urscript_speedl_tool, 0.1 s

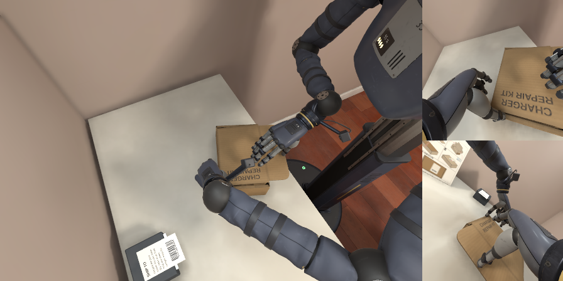R 188 647 330, -33 92 -20, -80 -38 -47, 96, tips 16 -14 123, 21 101 126, 4 106 125, -12 107 122, -28 103 103. L 30 692 287, 34 93 17, 59 -7 -80, 56, tips 15 2 125, 15 -96 125, 6 -44 74, -10 -40 66, -21 -39 60. Base. Camera 776, 0 85 52, 100 0 0

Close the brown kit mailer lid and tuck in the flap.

speedl(in_tool([-0.021, -0.024, 0.134, -0.17, -0.01, 0.00]), a=5) # right
rq_move(1) # right
set_thumb([0.000, 0.000, 0.000]) # right
set_index([0.000, 0.000, 0.000]) # right
set_middle([0.000, 0.000, 0.000]) # right
set_ring([0.000, 0.000, 0.000]) # right
set_little([0.000, 0.000, 0.000]) # right
speedl(in_tool([0.018, -0.008, 0.011, -0.20, -0.09, 0.40]), a=5) # left
rq_move(143) # left
set_thumb([0.000, 0.000, 0.000]) # left
set_index([0.000, 0.000, 0.000]) # left
set_middle([0.000, 0.000, 0.000]) # left
set_ring([0.000, 0.000, 0.000]) # left
set_little([0.000, 0.000, 0.000]) # left
set_base([0.000, 0.000, 0.00])
